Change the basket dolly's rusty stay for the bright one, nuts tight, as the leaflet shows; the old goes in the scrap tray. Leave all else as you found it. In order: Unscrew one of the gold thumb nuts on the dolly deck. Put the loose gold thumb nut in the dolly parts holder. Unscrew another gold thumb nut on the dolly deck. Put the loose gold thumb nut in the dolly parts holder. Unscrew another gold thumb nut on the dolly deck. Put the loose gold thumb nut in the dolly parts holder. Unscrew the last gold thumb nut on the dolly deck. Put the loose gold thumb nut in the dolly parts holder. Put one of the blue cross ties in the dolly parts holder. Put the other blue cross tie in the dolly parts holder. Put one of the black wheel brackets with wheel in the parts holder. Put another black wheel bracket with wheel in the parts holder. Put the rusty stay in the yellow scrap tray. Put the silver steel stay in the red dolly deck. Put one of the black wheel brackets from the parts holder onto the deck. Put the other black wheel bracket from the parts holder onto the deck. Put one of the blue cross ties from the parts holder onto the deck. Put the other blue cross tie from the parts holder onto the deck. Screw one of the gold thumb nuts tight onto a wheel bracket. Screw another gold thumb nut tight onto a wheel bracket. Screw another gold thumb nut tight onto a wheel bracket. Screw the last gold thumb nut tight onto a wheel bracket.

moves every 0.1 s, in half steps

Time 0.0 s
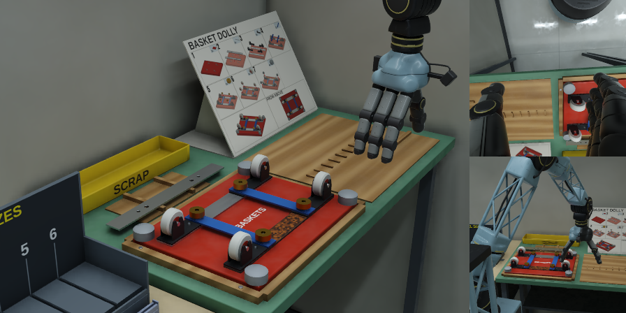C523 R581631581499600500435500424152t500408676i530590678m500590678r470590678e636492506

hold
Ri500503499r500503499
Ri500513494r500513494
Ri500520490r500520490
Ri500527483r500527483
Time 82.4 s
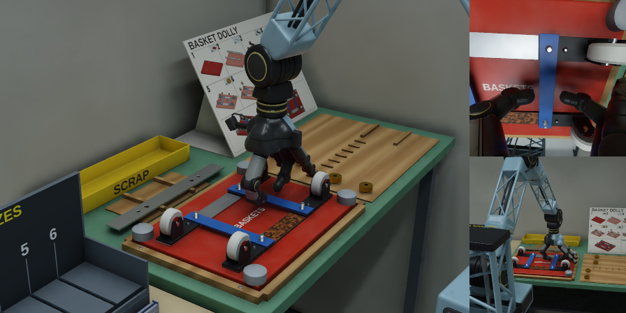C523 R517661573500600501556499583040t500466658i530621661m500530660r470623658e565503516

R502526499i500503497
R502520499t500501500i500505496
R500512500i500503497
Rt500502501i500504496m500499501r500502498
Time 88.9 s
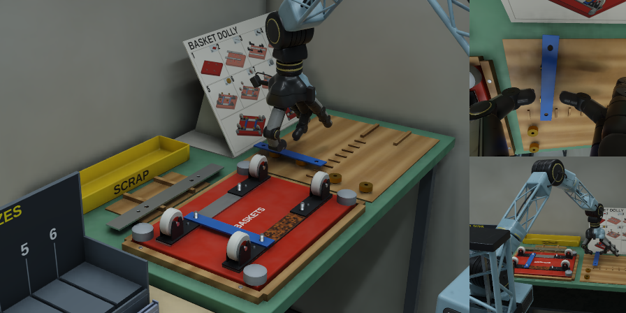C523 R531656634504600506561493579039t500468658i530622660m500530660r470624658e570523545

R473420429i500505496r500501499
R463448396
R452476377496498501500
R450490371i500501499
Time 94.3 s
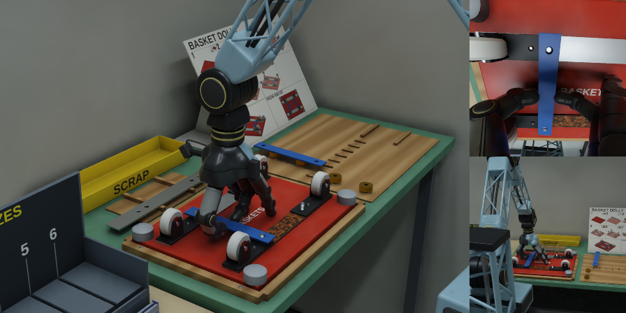C523 R497662542501600501556499583022t500474658i530604672m500520659r470601674e555502499

R506438506e542470492
R520416521e558462490
R541418543r500501499
R563438565
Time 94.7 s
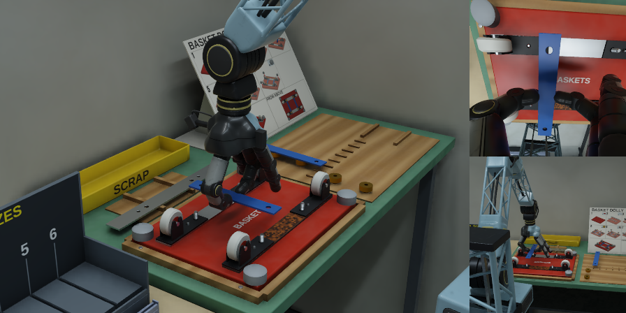C523 R499650544500600501556499583022t500474658i530604673m500520659r470600675e565495497

R580466582
R589486589499502498500r500498500
R590496591
R589500589500502500500r500496501
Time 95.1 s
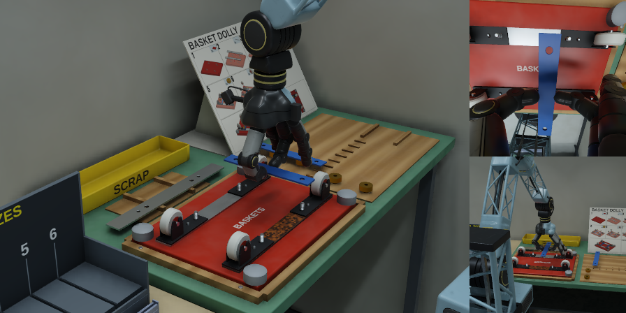C523 R518643563500600501557499582022t500474658i530604673m500520659r470598675e574492503

R590500591r500496502
R590500591500502500500
R588500592
R587502590e534510549
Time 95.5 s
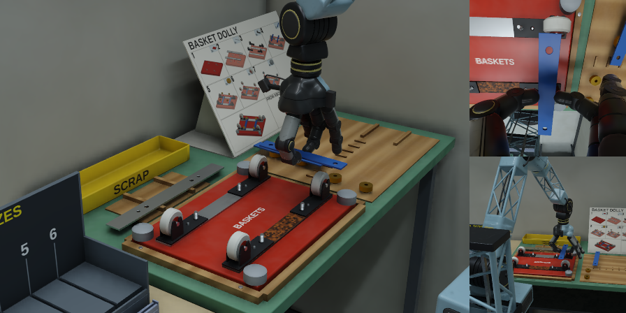C523 R536644582500600500558500582022t500474658i530604673m500520659r470595676e580493512

R583514585
R575540573502502499500
R553560553
R528564530
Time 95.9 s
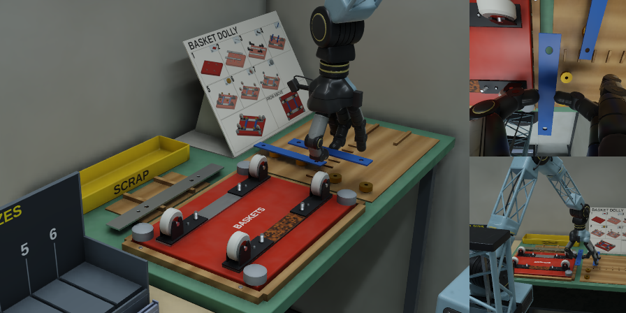C523 R551651598500600501558499581022t500474658i530604673m500520659r470594676e584498524

R512548511
R503524501
hold
R499498498500500500500
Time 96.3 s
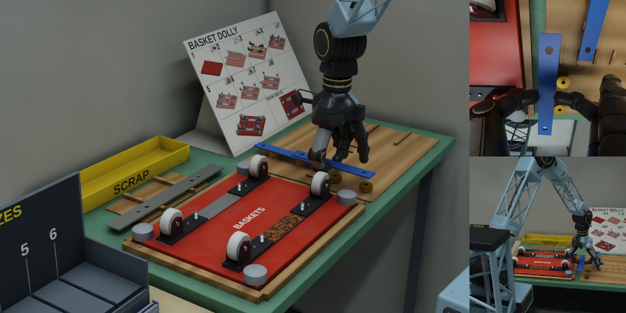C523 R552657599500600501558499581022t500474658i530604673m500520659r470594676e583502528

R500498500
hold
R514498504502500499500
R539500509505500496500
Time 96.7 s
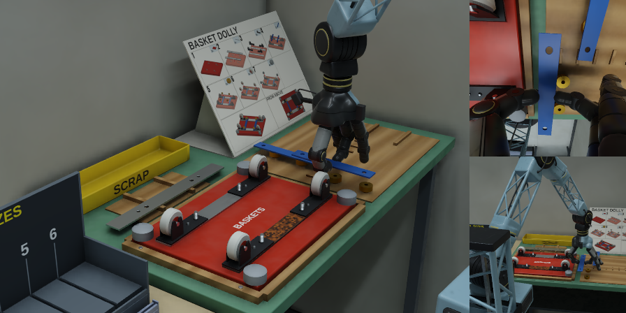C523 R553657600501600501558499581022t500474658i530604673m500520659r470594677e583501528

R554514515507500495500
R550538514507500495500
R535550509505500496500
R516544503
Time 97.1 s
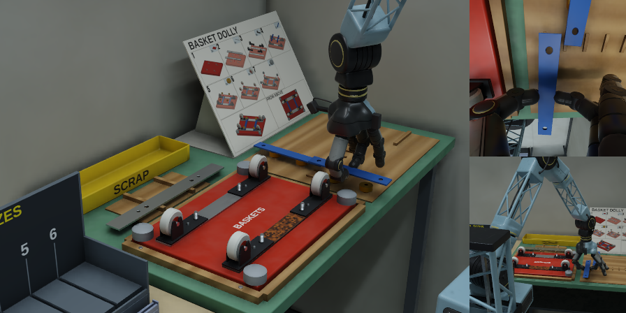C523 R563664603503600505558494581022t500474658i530604673m500520659r470594677e583503531

R504528501t500504498i500502499m500495498
R500514500t500500499i500501500m500499500
R500504500t500499500m500501500
Rt500499500
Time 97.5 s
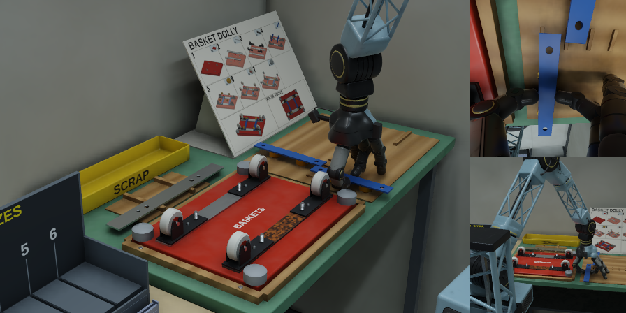C523 R563668603504600506558493581025t500473658i530604673m500522660r470594676e582505532

Rt500499500i500499501m500500499
Rt500498500i500501499m500501499r500502499
Rt500494500i500503498m500506499r500506497
Rt500492500i500512492m500510499r500513493
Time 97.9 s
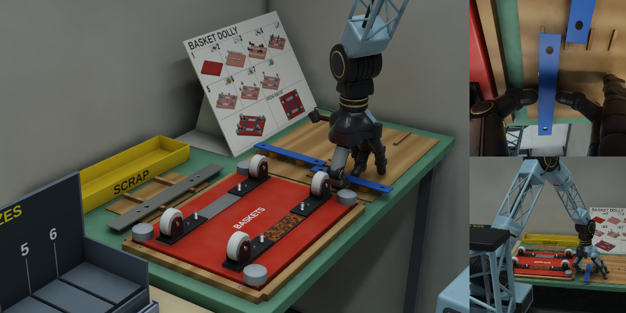C523 R563668603504600506558493581029t500471657i530605672m500524660r470596676e582505532

Rt500495500i500514490m500507500r500520488
Rt500498501i500511492r500519488
R500496500t500498501i500506495m500503501r500516489
R500478500i500505496r500510492
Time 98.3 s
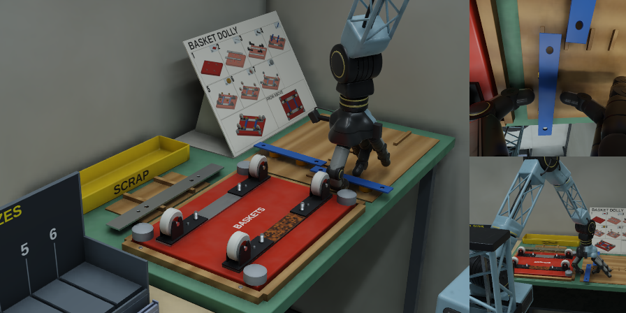C523 R563667603504600506558493581041t500466658i530617664m500531660r470619662e582505532

R497454499500496500500i500505496
R492434490500476500500t500499500i500505496
R484426480498450501500i500505496
R469436460498424501500r500501499
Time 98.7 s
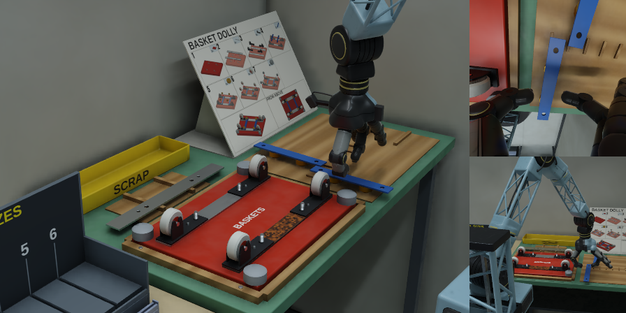C523 R562658601503600506549493587044t500465658i530622660m500533660r470624658e587499526

R456452441498406501500i500502498
R444476426497396499500i500502498
R442490425497394499500i500503497e531484487
R444500431497394499500
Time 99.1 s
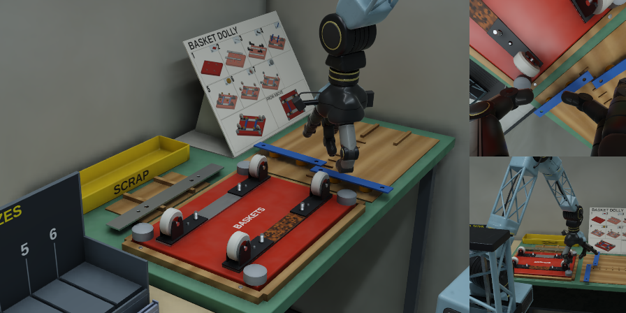C523 R551649587499600506474494596045t500465658i530622659m500533660r470625657e594492519

R451502439496398501500
R464510451496412501500
R476516468498430501500
R488514485498458501500
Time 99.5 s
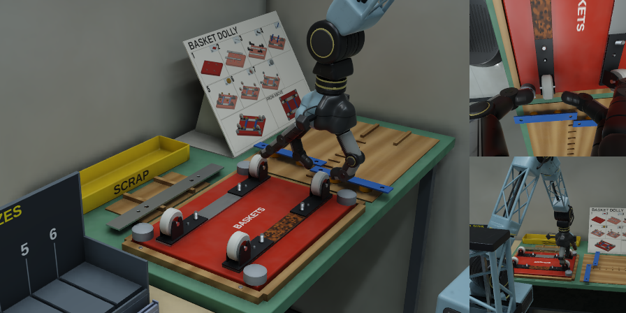C523 R543651577496600504421494561045t500465658i530622659m500533660r470625657e598492521

hold
hold
hold
R500516500
